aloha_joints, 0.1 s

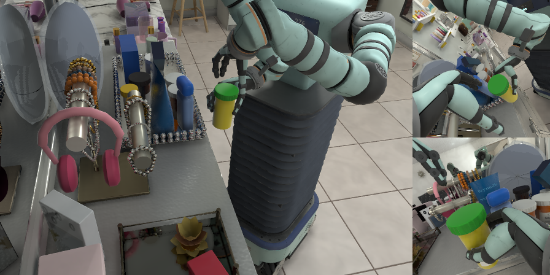R joints 133 11 -115 115 -158 115 8, 468 35 119, 83 36 -42, 40 -91 1, 42, tips 10 11 104, 19 64 105, 4 68 105. L joints 89 38 -35 69 157 -131 -4, 511 80 233, -2 1 -100, 36 93 0, 79, tips 12 7 104, 17 -85 106, 4 -85 105. Torso joints 240. Camera 1097 476 648, -61 -48 -63, -64 77 3
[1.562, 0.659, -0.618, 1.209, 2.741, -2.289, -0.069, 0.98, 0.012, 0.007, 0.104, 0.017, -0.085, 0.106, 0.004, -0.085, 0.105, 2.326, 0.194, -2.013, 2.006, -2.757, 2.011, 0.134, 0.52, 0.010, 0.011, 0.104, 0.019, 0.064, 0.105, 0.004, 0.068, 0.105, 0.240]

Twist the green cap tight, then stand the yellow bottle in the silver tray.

[1.590, 0.665, -0.627, 1.143, 2.771, -2.329, -0.087, 0.98, 0.012, 0.007, 0.105, 0.017, -0.085, 0.106, 0.003, -0.085, 0.105, 2.316, 0.185, -1.972, 2.032, -2.717, 2.182, 0.105, 0.33, 0.016, 0.048, 0.092, 0.017, 0.042, 0.099, 0.004, 0.052, 0.101, 0.239]
